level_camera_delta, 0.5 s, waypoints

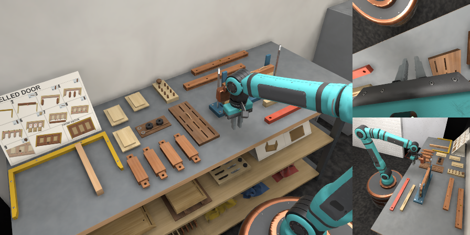R 192 829 867, 1 100 0, -93 1 -35, 18. Base. Camera 915, -5 66 75, 100 8 0

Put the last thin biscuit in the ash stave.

R324518634499485501500 B500500500
